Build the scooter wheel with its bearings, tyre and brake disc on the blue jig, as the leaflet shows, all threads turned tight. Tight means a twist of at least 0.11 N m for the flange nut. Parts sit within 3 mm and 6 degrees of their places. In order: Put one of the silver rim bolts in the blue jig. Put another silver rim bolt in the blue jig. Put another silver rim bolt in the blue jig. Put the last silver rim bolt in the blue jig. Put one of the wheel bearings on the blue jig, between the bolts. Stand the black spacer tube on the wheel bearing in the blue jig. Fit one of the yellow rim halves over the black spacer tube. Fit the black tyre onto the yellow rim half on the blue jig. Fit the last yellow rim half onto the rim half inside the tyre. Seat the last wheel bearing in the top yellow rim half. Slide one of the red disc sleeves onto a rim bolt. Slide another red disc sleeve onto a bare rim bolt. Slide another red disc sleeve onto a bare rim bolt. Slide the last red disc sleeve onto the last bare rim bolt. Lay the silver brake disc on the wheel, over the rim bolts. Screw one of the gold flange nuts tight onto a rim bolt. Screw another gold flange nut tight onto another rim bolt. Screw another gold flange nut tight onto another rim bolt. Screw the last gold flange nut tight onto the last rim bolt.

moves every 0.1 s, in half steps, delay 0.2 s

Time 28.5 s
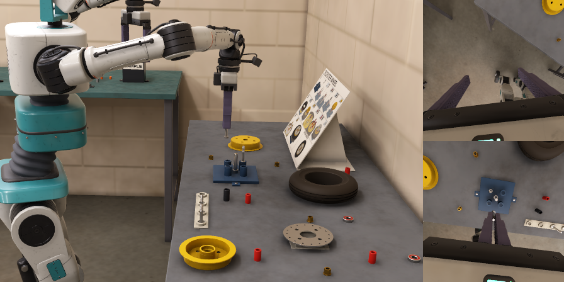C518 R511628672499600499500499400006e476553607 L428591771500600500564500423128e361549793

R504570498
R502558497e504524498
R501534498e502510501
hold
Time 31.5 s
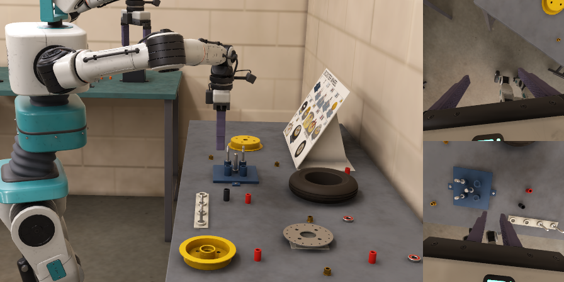C518 R504634639501600501499501400034e467555570 L428591771500600500564500423128e361549793

R472506388e437526413
R473504389
R474508391
R476522402
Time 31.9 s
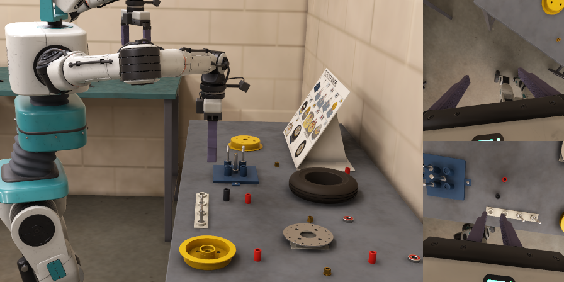C518 R498635614500600501499501400034e453561550 L428591771500600500564500423128e361549793

R481538417
R488550448
R495552478
R499534494
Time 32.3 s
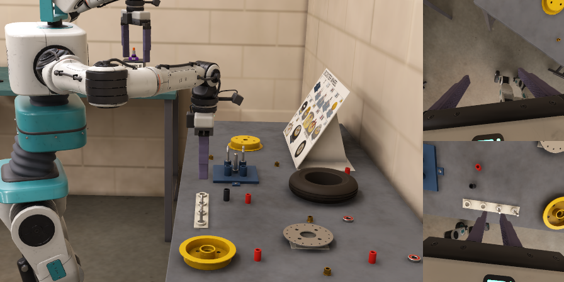C518 R493641594500600501499501400034e441569540 L428591771500600500564500423128e361549793

hold
hold
hold
R501516498
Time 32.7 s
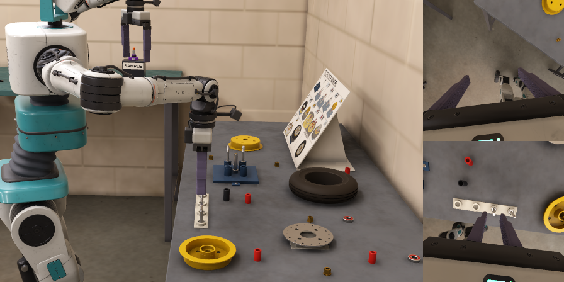C518 R493646593500600500499500400034e441570540 L428591771500600500564500423128e361549793

R503532499
R501538498
R501534498
R500522500
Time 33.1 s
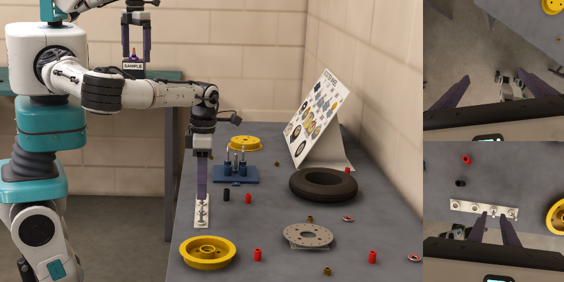C518 R493652592500600500499500400034e441570540 L428591771500600500564500423128e361549793

hold
hold
R500498500501500498466
hold
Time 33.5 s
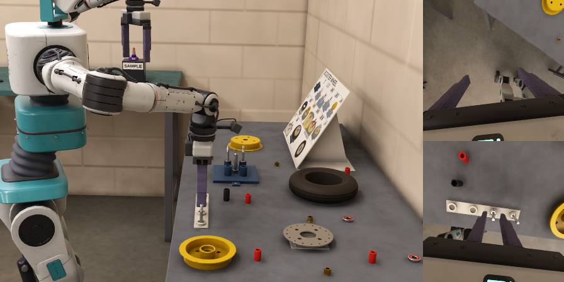C518 R493655592500600500499500400034e442571540 L428591771500600500564500423128e361549793

hold
hold
hold
hold
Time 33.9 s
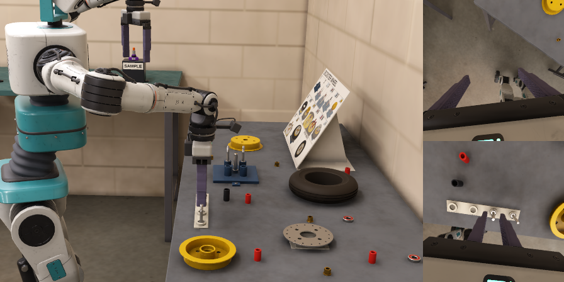C518 R493655592500600500499500400011e441571540 L428591771500600500564500423128e361549793

hold
hold
R500466500
R500432500
R500412500
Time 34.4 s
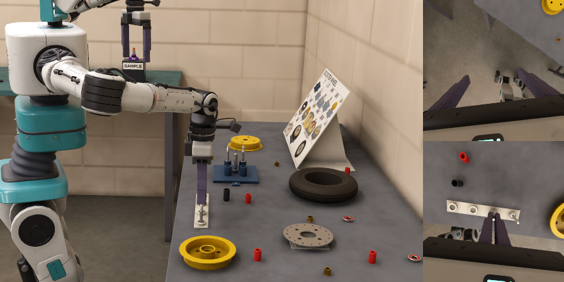C518 R493654592500600500499500400006e441571540 L428591771500600500564500423128e361549793

R502406504
R509408520
R518418539
R530444569
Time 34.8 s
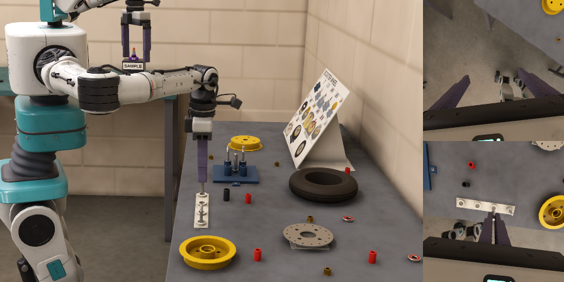C518 R494634593501600501499501400006e441568540 L428591771500600500564500423128e361549793

R542472595e573448565 L500500500
R547490605
R549496606
R549500606
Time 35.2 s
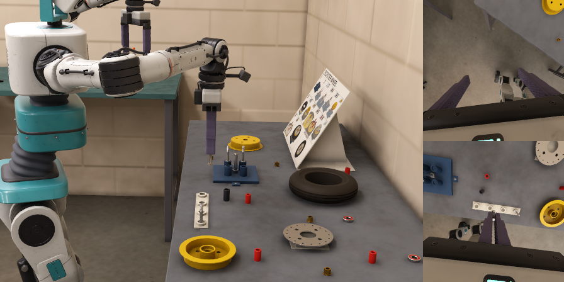C518 R501624610500600499499499400006e456558554 L428591771500600500564500423128e361549793

R549502606
R549502606
R549502606e544490606
R549500606501498498500e537494613
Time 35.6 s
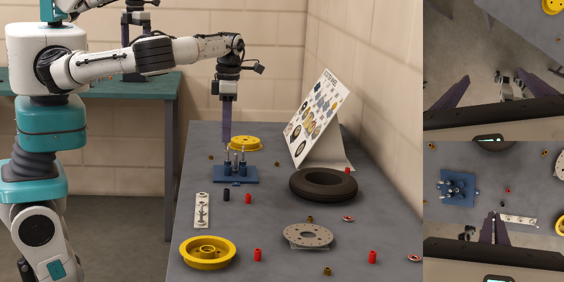C518 R512623634499600499499499400006e470554576 L428591771500600500564500423128e361549793

R548504601e528504610
R536524577e519516585
R526546549e513524555
R514562523
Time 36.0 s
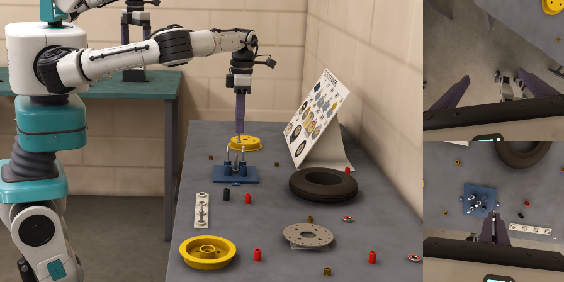C518 R521624657499600499500499400006e476555599 L428591771500600500564500423128e361549793

R506568506
R503566499
R501556498
R500532500
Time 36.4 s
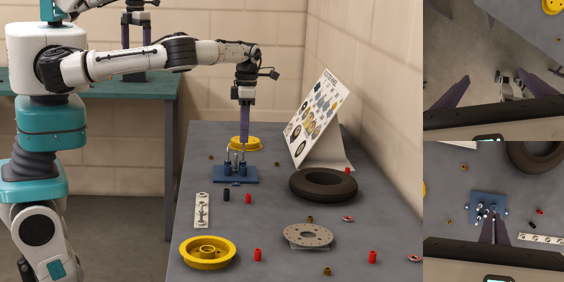C518 R524638662500600500500500400006e478562603 L428591771500600500564500423128e361549793

hold
hold
hold
hold
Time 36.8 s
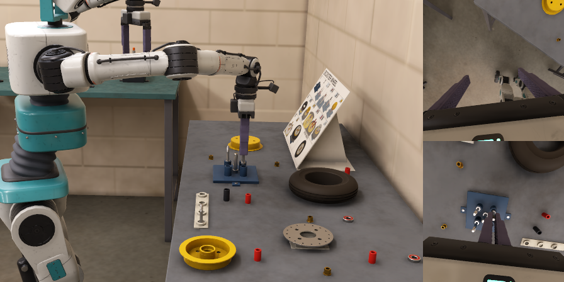C518 R524644662500600500500500400006e478564603 L428591771500600500564500423128e361549793

R501506498
R503512499
R503516499
R500514500
hold
